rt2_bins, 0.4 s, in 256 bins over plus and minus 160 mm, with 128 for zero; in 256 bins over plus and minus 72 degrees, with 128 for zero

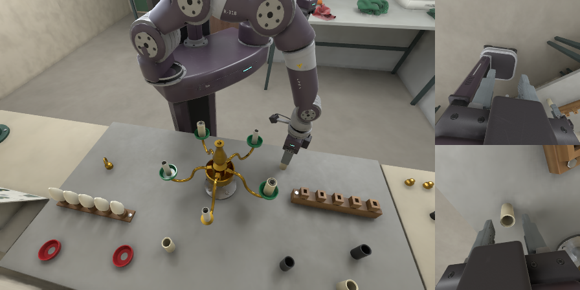R 400 73 80, -1 -1 -100, 40 -91 0, 50. L 73 413 329, 0 0 -100, 100 -5 0, 42. Base. Camera 612 -390 670, -53 37 -76, 60 80 -3

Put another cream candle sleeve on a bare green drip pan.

0 127 128 102 128 128 128 120 128 128 128 128 128 128 140 128 128 128
